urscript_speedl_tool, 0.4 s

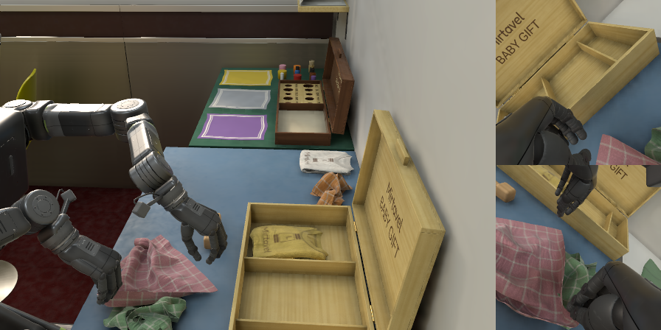R -297 687 754, 0 100 0, 100 0 -8, 0, tips 13 46 124, 22 49 125, 3 48 126, -13 47 122, -27 49 110. L -106 681 852, 3 100 -1, -97 3 24, 13, tips 15 -34 124, 21 -61 125, 4 -63 125, -12 -63 122, -28 -66 109. Base. Camera 1561, -1 47 88, 100 1 0

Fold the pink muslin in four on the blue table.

speedl(in_tool([0.000, 0.000, 0.000, 0.00, 0.00, 0.00]), a=5) # right
rq_move(254) # right
set_thumb([0.000, 0.000, 0.000]) # right
set_index([0.000, 0.000, 0.000]) # right
set_middle([0.000, 0.000, 0.000]) # right
set_ring([0.000, 0.000, 0.000]) # right
set_little([0.000, 0.000, 0.000]) # right
speedl(in_tool([0.020, -0.028, 0.036, 0.06, -0.01, -0.42]), a=5) # left
rq_move(208) # left
set_thumb([0.000, 0.000, 0.000]) # left
set_index([0.000, 0.000, 0.000]) # left
set_middle([0.003, 0.001, 0.002]) # left
set_ring([0.000, 0.000, 0.000]) # left
set_little([0.000, 0.000, 0.000]) # left
set_base([0.000, 0.000, 0.000])
